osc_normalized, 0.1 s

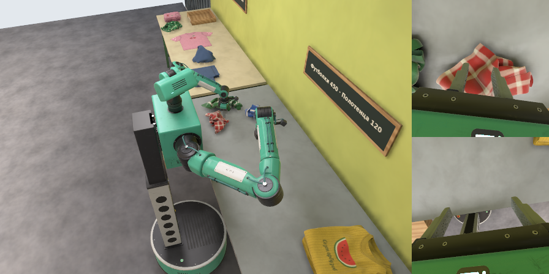R 446 -221 1249, 8 0 -100, 0 -100 0, 110. L 456 539 882, 1 0 -100, -43 -90 -1, 42. Base. Camera -23 -1190 2297, 13 73 -68, 97 -23 -6

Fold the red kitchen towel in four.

[0.000, 0.000, 0.000, 0.000, 0.000, 0.000, -1.00, 0.003, -0.003, 0.000, 0.001, 0.004, 0.008, 0.24, 0.000, 0.000, 0.000]
